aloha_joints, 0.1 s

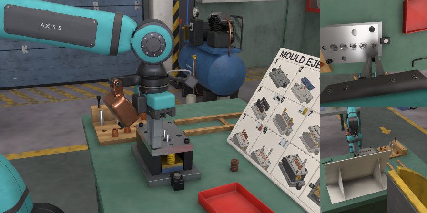R joints 13 -30 130 0 79 156, 348 -67 100, 1 0 -100, 19 -98 1, 11. Camera 171 -744 431, 26 91 -34, 96 -27 -1
[0.226, -0.516, 2.272, -0.004, 1.379, 2.725, 0.10]

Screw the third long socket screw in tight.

[0.231, -0.513, 2.272, 0.004, 1.381, 2.919, 0.00]
